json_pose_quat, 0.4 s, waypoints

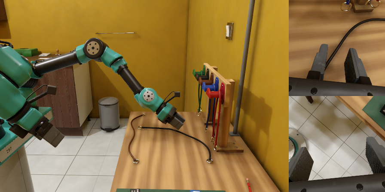R 483 -393 194, 45 34 -83, 77 -61 17, 94. L 890 -4 56, 79 -22 -57, -26 -97 0, 32. Camera 816 -945 514, -9 94 -33, 100 9 -1
{"right": {"position": [0.483, -0.393, 0.194], "rotation": [0.050, -0.849, -0.439, -0.290], "gripper": 0.094}, "left": {"position": [0.890, -0.004, 0.056], "rotation": [0.062, 0.878, -0.117, 0.461], "gripper": 0.032}}

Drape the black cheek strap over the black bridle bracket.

{"right": {"position": [0.483, -0.394, 0.194]}, "left": {"position": [0.909, -0.010, 0.041], "rotation": [0.063, 0.877, -0.116, 0.461]}}
